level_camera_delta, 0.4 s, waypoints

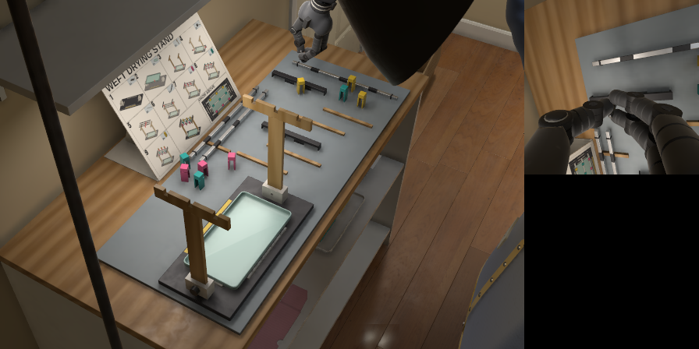R 129 1188 1700, -21 96 20, 69 29 -67, 0, tips 0 -9 176, 15 6 176, -15 9 178. Base. Camera 1318, 0 71 70, 100 0 0

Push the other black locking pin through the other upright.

R484495431515459468500t500505498i500499500m500492497 B500500500
